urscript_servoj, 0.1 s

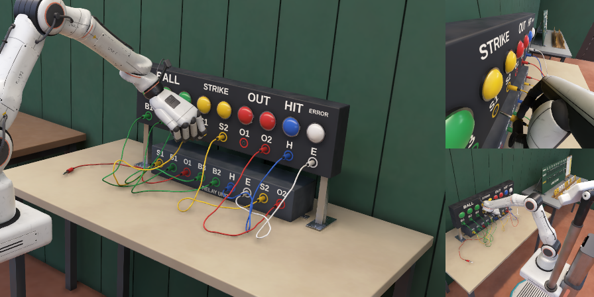R joints -5 26 95 -67 57 124, 762 -71 185, 48 5 -88, -2 -100 -7, 0, tips 26 50 155, 27 77 157, 9 65 88, -15 61 79, -32 59 72. Torso joints 523. Base. Camera -699 -1235 755, 78 55 -30, 60 -80 7
servoj([-0.0873, 0.4614, 1.6540, -1.1613, 0.9910, 2.1577])
rq_move(255)
set_thumb([0.026, 0.050, 0.155])
set_index([0.027, 0.077, 0.157])
set_middle([0.009, 0.065, 0.088])
set_ring([-0.015, 0.061, 0.079])
set_little([-0.032, 0.059, 0.072])
set_torso([0.523])
set_base([0.000, 0.000, 0.0000])

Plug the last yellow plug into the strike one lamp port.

servoj([-0.0840, 0.4647, 1.6479, -1.1589, 0.9882, 2.1318])
set_thumb([0.028, 0.057, 0.152])
set_index([0.028, 0.070, 0.153])
set_middle([0.009, 0.064, 0.089])
set_ring([-0.015, 0.061, 0.078])
set_little([-0.031, 0.060, 0.072])
